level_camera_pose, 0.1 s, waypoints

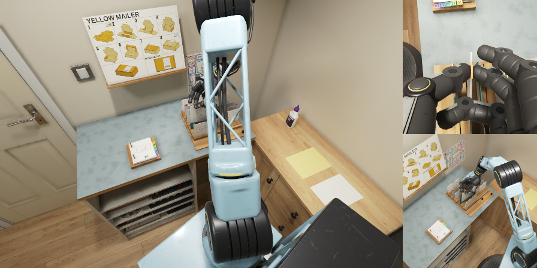R -23 668 782, -55 83 -11, -23 -3 97, 0, tips 0 -9 175, 30 19 178, 0 11 175, -30 -25 119. Camera 906, 0 76 65, 100 0 0
R494667445445583489477497597000t500500500i500500500m500500500r500500500

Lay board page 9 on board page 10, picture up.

R490656447439579491490504599000t500515494m500478488
